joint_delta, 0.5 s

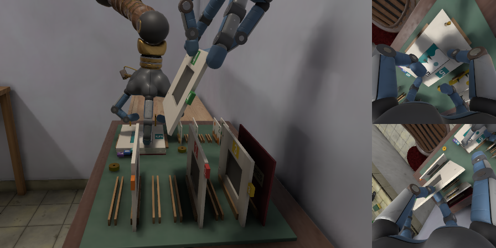R joints 30 98 -99 76 117 -101 45, 695 -171 1183, -42 0 -91, 91 0 -42, 0, tips 0 -10 177, 121 0 176, 0 9 178, -116 0 177. L joints 37 79 -109 105 77 -76 -19, 605 107 931, -5 -1 -100, 0 100 -1, 102, tips 0 57 179, 34 0 132, 0 -64 179, -35 0 132. Torso joints 454. Base. Camera 613 -627 1217, 13 93 -34, 99 -12 5

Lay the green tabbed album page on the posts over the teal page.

R500500500501500500500500t500521486i500500500m500473481r500500500 L512526502562452502503501t500500500i500500500m500500500r500500500 B500500500
